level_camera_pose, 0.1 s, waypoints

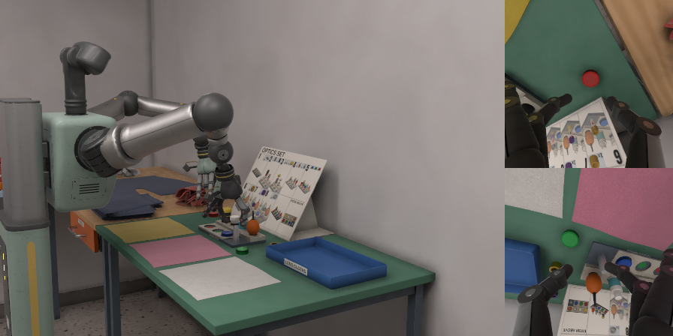R -56 468 1771, 16 97 20, -79 0 62, 48, tips 0 -34 145, 23 103 129, 0 32 146, -23 102 129. L -153 476 2198, 17 98 -4, 22 0 98, 51, tips 0 35 145, 23 -102 129, 0 -34 147, -23 -102 129. Base. Camera 566, 0 17 99, 100 0 0
R486617693516597520421500562048t500500500i500500500m500500500r500500500 L462619799517598496522500598051t500500500i500500500m500500500r500500500 B500500500

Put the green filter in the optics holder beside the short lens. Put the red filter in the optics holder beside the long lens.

R488618690513597520418500557049i500501499 L462621799517598496522500598052t500501500
